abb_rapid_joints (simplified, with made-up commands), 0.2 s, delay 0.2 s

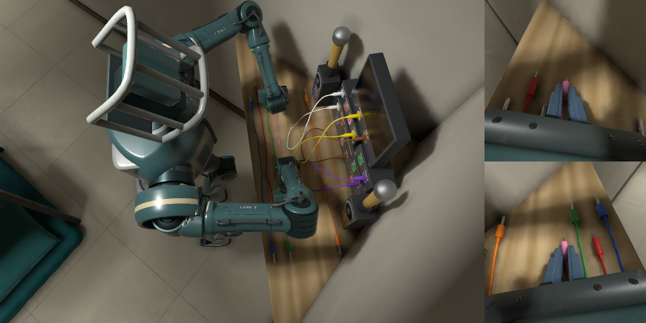R joints 91 9 -136 98 82 -95 -1, 381 -215 819, 3 -76 -64, -100 -5 1, 11. L joints 82 38 -124 107 59 -104 -12, 374 332 824, 0 76 -65, 100 -1 -1, 11. Torso joints 405. Base. Camera 247 -410 1981, -1 35 -94, 99 -10 -5
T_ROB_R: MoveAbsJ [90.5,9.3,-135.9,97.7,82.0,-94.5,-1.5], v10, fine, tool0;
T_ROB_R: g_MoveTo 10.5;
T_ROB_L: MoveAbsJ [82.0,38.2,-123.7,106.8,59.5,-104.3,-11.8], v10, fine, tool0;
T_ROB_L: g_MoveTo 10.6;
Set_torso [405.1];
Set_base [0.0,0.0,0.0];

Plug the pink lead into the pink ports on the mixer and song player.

T_ROB_R: MoveAbsJ [96.8,10.0,-137.0,109.1,75.6,-94.5,-4.7], v300, fine, tool0;
T_ROB_R: g_MoveTo 0.5;
T_ROB_L: MoveAbsJ [91.1,37.7,-123.1,116.6,59.3,-108.5,-18.5], v300, fine, tool0;
T_ROB_L: g_MoveTo 0.0;
Set_torso [407.0];
